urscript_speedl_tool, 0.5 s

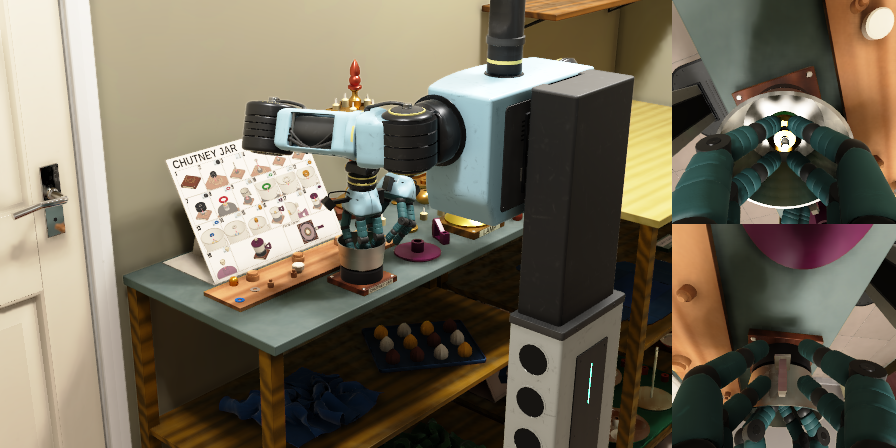R 99 808 2009, -25 90 -36, 82 0 -57, 24, tips 18 -20 131, 19 20 131, -19 20 131, -19 -20 131. L 47 808 1940, 0 100 0, -47 0 88, 4, tips 19 10 131, 19 -10 131, -19 -10 131, -19 10 131. Base. Camera 887, 0 36 93, 100 1 0

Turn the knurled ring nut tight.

speedl(in_tool([0.000, 0.000, 0.000, 0.00, 0.00, 0.00]), a=5) # right
rq_move(199) # right
set_thumb([0.000, 0.000, 0.000]) # right
set_index([0.000, 0.000, 0.000]) # right
set_middle([0.000, 0.000, 0.000]) # right
set_ring([0.000, 0.000, 0.000]) # right
speedl(in_tool([0.000, 0.000, 0.005, 0.00, 0.00, 0.00]), a=5) # left
rq_move(243) # left
set_thumb([0.000, 0.000, 0.000]) # left
set_index([0.000, 0.000, 0.000]) # left
set_middle([0.000, 0.000, 0.000]) # left
set_ring([0.000, 0.000, 0.000]) # left
set_base([0.000, 0.000, 0.000])
